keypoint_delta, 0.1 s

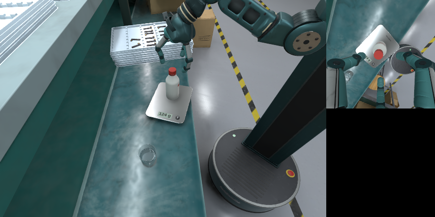R 33 370 528, -8 100 5, 100 8 0, 84, tips 0 -49 152, 44 25 152, -45 26 152. Camera 584, -3 77 63, 100 4 0

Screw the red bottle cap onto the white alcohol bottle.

R535488490475488494484506516t500496500i502502500m498501500
